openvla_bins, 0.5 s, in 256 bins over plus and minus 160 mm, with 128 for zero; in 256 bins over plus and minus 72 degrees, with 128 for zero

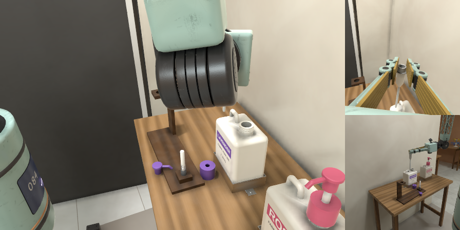R 125 -168 630, 27 -35 90, 96 8 -26, 23. Camera 578, -7 -86 -51

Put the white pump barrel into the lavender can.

162 146 91 128 128 128 1
